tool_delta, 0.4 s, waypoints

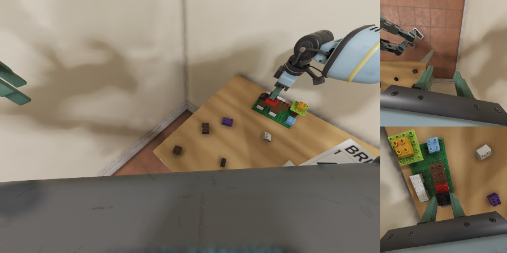R 370 440 416, -1 100 0, -62 0 -78, 31. L -348 198 200, 0 100 1, -61 -1 79, 51. Base. Head -3 60. Camera 551, 0 87 50, 100 0 0

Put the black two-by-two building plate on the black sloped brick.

R499501507500500500470 B500500500
